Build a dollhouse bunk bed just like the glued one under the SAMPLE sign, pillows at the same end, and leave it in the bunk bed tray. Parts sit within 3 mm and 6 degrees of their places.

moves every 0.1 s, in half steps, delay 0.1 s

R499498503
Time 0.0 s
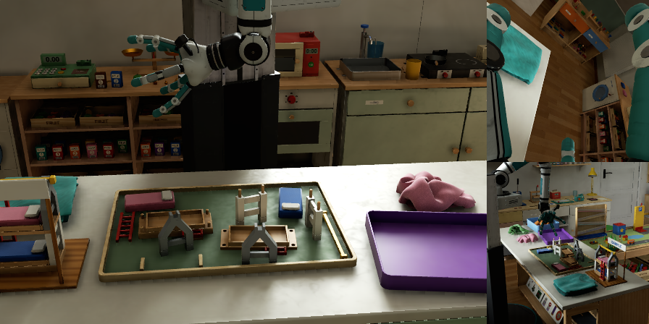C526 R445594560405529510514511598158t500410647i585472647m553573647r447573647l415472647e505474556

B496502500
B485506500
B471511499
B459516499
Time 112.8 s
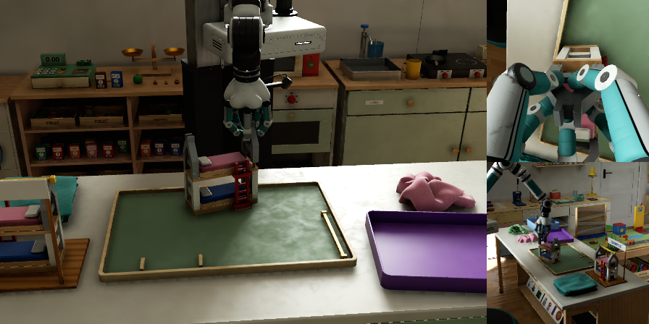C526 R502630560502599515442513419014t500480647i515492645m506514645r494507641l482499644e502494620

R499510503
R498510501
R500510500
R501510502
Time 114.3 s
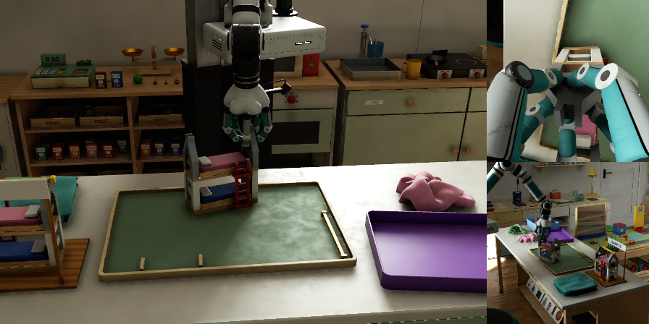C526 R502634560502599515442513419019t500477647i517491645m507516644r493509641l480500644e502495618

R500480500t500490500i513499501m511510502r492512504l488492502
R500458500498500501500t500488500i518498501m513512502r490515505l483489502
R507432495492502501500t500490500i516498501m510510501r490515504l486491501
R518420485483504500500i508498500r492511502l494496500
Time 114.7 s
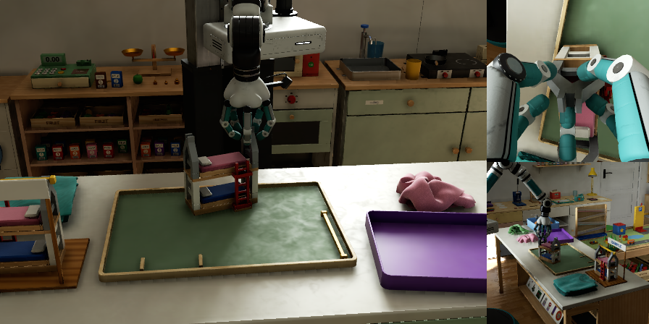C526 R502626559501599512442511419049t500465647i534489646m519528646r483523645l465490646e502491624

R539432461463506499500i502499500l499499500
R560454438445510498500
R574472424442512495500m501500500
R580484418450512492500
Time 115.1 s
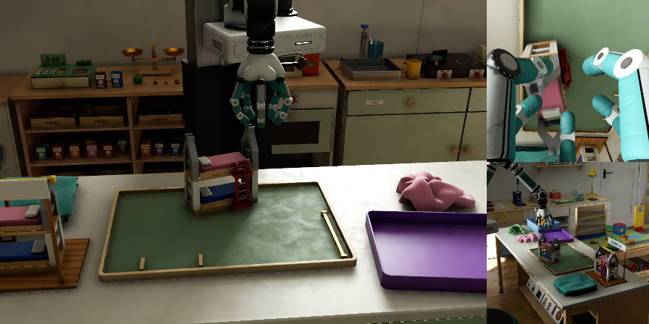C526 R514615546503598479437485424058t500462647i536488646m521530646r478530646l464489646e506485634

R581494415467510491500
R578502414484510491500
R574506415506510493500
R568508420525510499500
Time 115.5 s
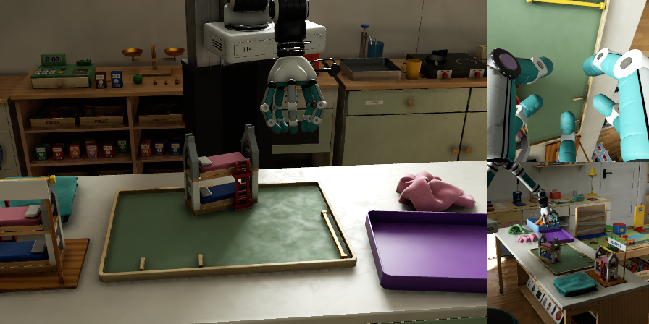C526 R529615530505594465431478431059t500462647i536488646m522530646r478530646l464489646e511488630

R559520430533510502500
R547538443536508503500
R539548452536506503500
R529570465527504503500
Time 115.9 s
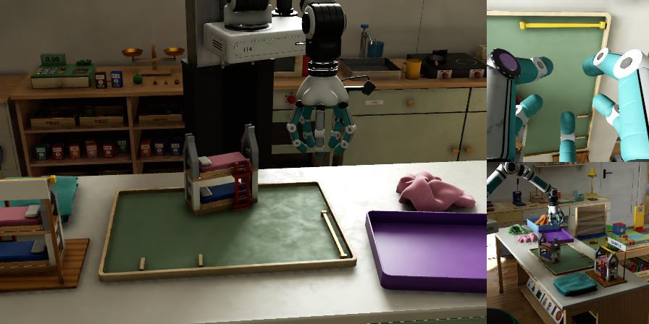C526 R542622516501600493426496433059t500462647i536488646m522530646r478530646l464489646e520509607

R516598481516502502500
R506614493
R502616499
R498608501
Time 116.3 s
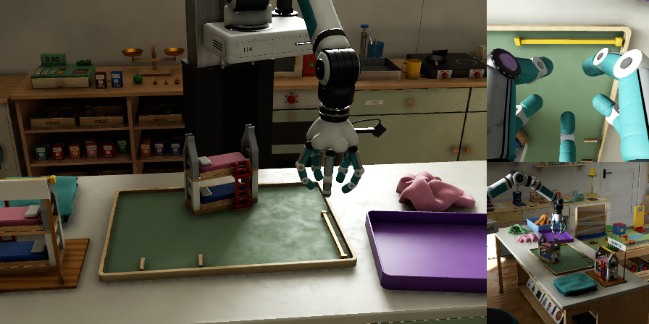C526 R545645513500600501425500433059t500462647i536488646m522530646r478530646l464489646e523527596

R496598501
R498574501
R499550503
R498524501
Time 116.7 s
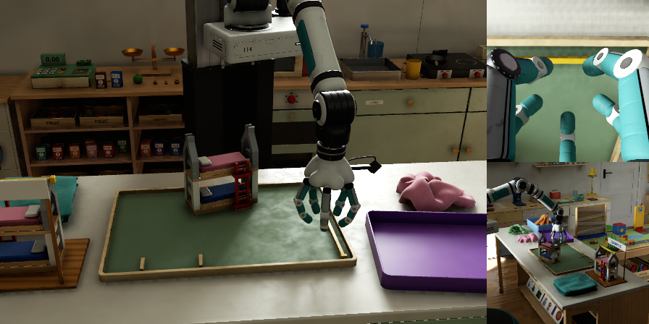C526 R545662513500600500425500433059t500462647i536488646m522530646r478530646l464489646e524538592

hold
hold
R501510502
R501522502
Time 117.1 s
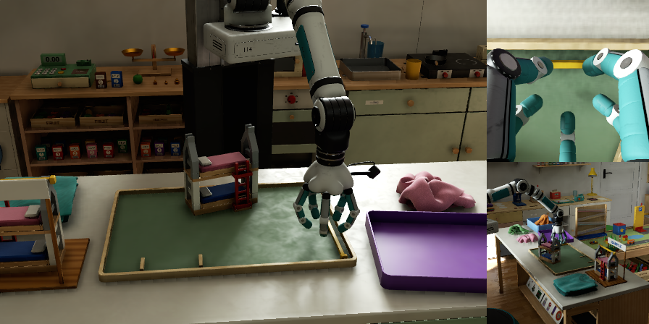C526 R544664513500600500425500433059t500462647i536488646m522530646r478530646l464489646e524539592

R499524503
R498518501
hold
hold
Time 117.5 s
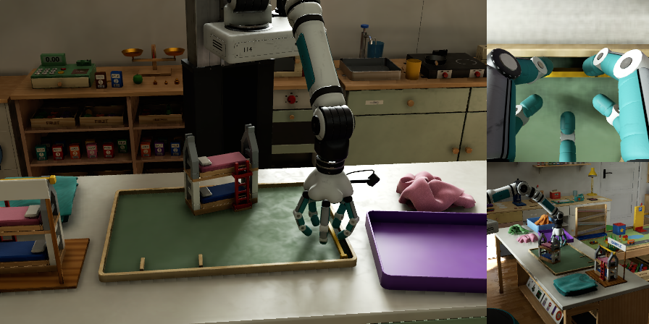C526 R545668513500600500426500433059t500463647i536488646m522530646r478530646l464489646e524542591

R492498501
R483498500
R476498499
R480496499
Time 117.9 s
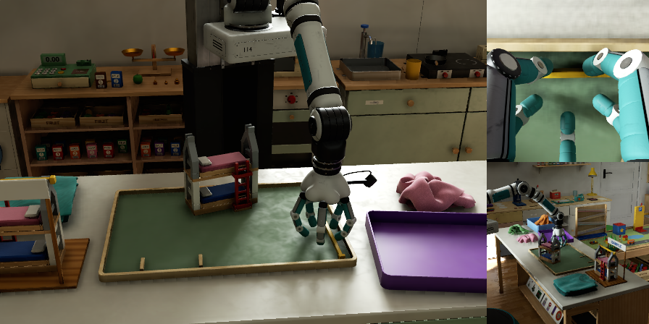C526 R542668513500600500425500433058t500463647i536488646m522530646r478530646l464489646e523542591

R496488501
R514478503
R519476504
R514478503
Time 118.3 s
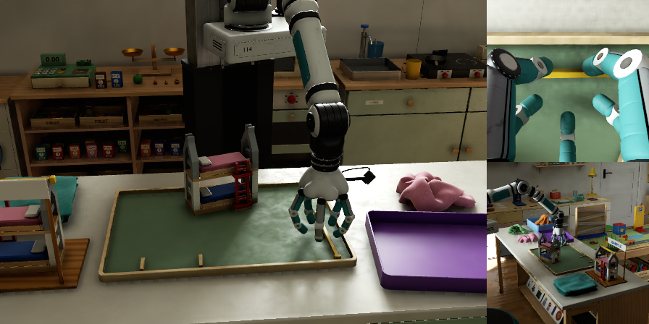C526 R543665513500600500426500433059t500463647i536488646m522530646r478530646l464489646e524540592

R505486502
R501494502
hold
hold
R501512502500498500500t500504499i498501500m498498500r502498500l502501500
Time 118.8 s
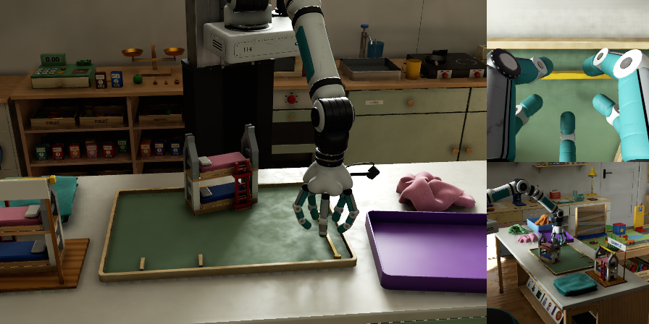C526 R544664513500600500426500433059t500463647i536488646m522530646r478530646l464489646e524539592

R501526502t500508499i494502500m496495500r504495500l506502500
R499530503500498500500t500511500i491503500m494492500r505493500l509503500
R498522501t500511500i490503500m494491500r506491500l511503500
R498512501t500511500i489504500m493490500r507491500l511503500
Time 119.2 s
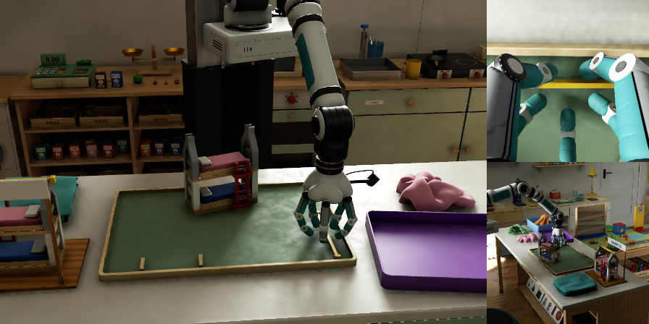C526 R544669513500600500426500432044t500472647i530490646m518525647r482525646l470491646e524542591

Rt500511500i489504500m493490500r507491500l511503500
Rt500505500i489504500m494492500r506491500l510503500
Rt500502500i495501500m497496500r503496500l505502500
Rt500501499i499500499m499498499
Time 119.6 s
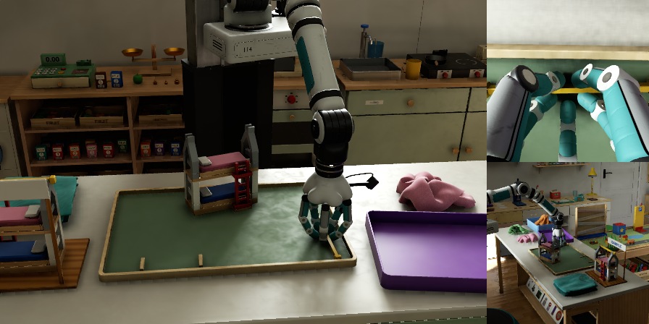C526 R544670513500600500426500432021t500481647i518494647m510515647r489515647l481495647e524544591

Rt500505498i496502497m498495497r502497497l504500497
Rt500508496i491504495m495492495r505493495l509501495
Rt500510495i488505494m494490494r506492494l511501494
Rm497491495
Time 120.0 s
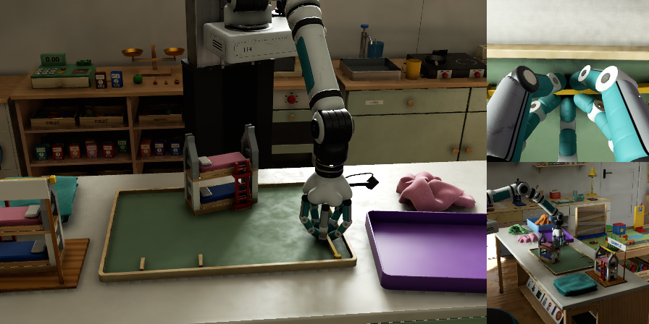C526 R544670513500600500426500432013t500484646i515494645m507513645r493510643l484497645e524544591

Ri492505495l508497496
hold
Rm500492497l509496497
Rr502498499
hold
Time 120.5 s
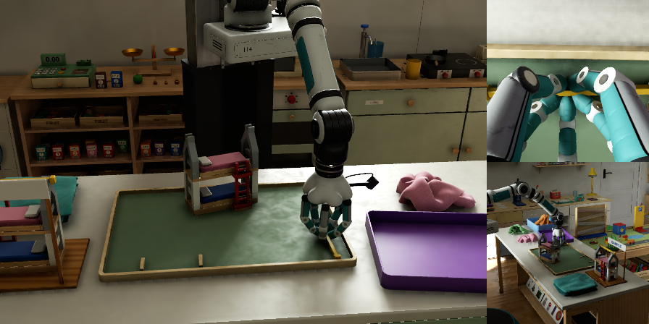C526 R544670513500600500426500432009t500485645i514494645m506512645r494507642l485498644e524544591

hold
hold
Ri493506495m501491496l509495496
R498494501
R498478501
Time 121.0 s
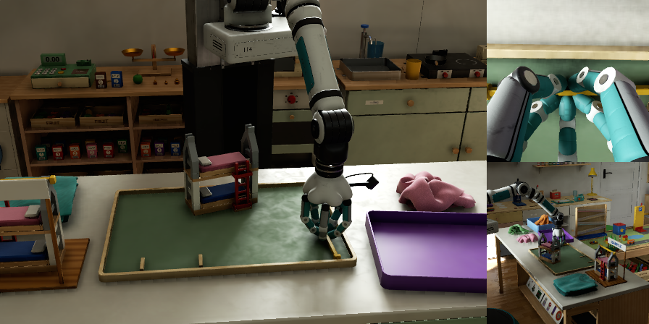C526 R544670513500600500426500432009t500485645i514494645m506512645r495507642l485498645e524544591

R499458503
R499440503t499508496i492507495l509494496
R501430502
R500428500t499508496i492508495m502491497l509493496
